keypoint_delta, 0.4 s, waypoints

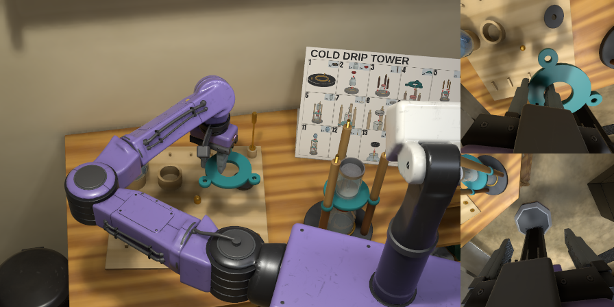R 443 969 778, 0 100 0, 96 0 -28, 94. L -14 1164 1025, 0 100 0, 91 0 -41, 31. Base. Camera 1377, 2 74 67, 100 -2 0

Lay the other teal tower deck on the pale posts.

R500500500 L645395502492500505508500494 B500500500
